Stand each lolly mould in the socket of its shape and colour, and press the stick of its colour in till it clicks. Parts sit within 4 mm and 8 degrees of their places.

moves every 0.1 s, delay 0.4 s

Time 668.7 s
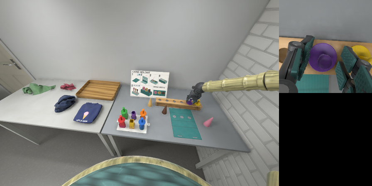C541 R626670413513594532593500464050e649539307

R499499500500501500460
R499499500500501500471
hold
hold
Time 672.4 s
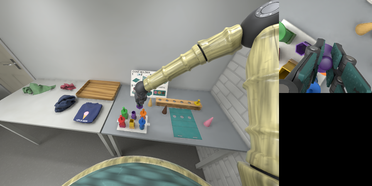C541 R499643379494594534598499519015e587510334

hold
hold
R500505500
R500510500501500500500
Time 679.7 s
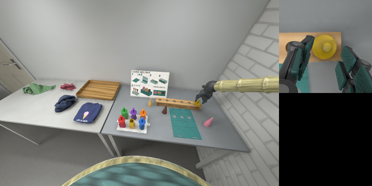C541 R643664407515594530590500456050e658536294

hold
R499499500501500500460
R500500500500500500460
R500499500500500500460
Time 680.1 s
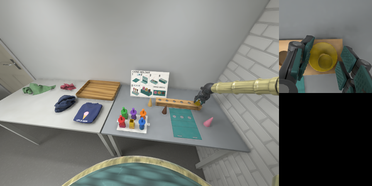C541 R644670410515594530590500456050e656542300

R499499500500500500474
hold
hold
R499498500
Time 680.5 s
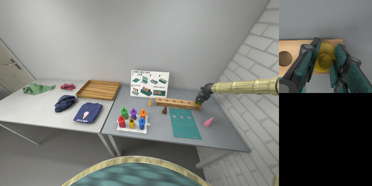C541 R644670410515594530590500456016e656542300

R499489499
R499478499
R496468498e503487488
R490464497500499500500e503485486
R476468492500497500500e500482488
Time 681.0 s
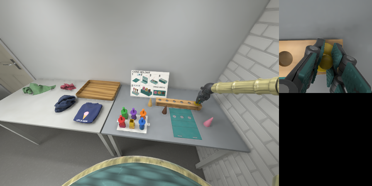C541 R644670410515594530590500456015e656542300

R461474487500496500500e496480492
R452481485500495499500e493480497
R448487483499494500500e491483501
R447491483499494500500e490485503
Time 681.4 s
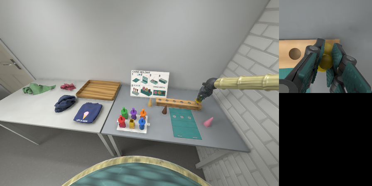C541 R641656409514594531590500457015e657536295

R448493483500494500500e490487505
R448494483500493501500e489487506
R447494483499493501500e487488508
R446494483499493501500e486489510
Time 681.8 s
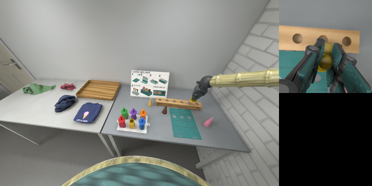C541 R621649402513594532593500464015e655527293

R446494483500492500500e485488511
R447495483500492500500e484488512
R447495482500492501500e482489513
R448495483499492501500e481489514
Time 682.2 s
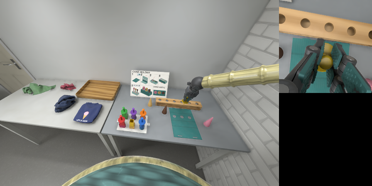C541 R598646395509594533597500474015e649521295

R447494483500492500500e479490515
R447495483500492500500e477491516
R447496483500492501500e476491517
R447496482499492501500e474491518
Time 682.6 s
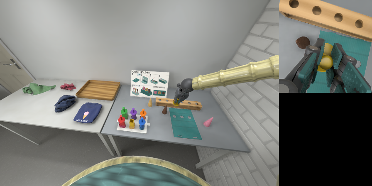C541 R575644387505594534599500485015e642516301

R448496482499492500500e472492519
R448497483500492500500e471494519
R447498483500492501500e469494520
R448499482500493501500e467495520
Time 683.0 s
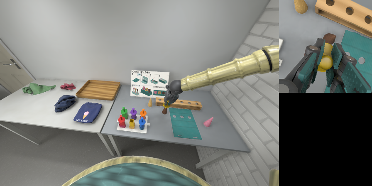C541 R552641379501594534600500497015e631512308

R448500482500493500500e465496520
R448501482500493500500e463498520
R447502482500493501500e461499520
R448505482500494501500e460502521
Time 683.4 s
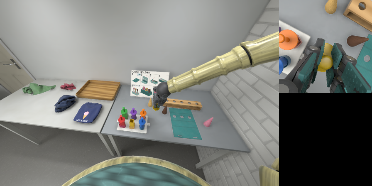C541 R529640372497594534600500509015e618508317

R448508482500494500500e458505521
R451509483500494500500
R455511483499495501500
R467512487
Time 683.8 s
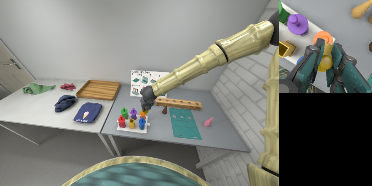C541 R509641365494594534598500518015e601507326

R480512493
R491507497
R498502499
hold
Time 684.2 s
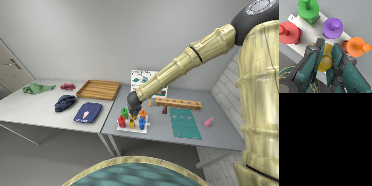C541 R486645356491594532597500526015e582509334

hold
hold
hold
R500500500
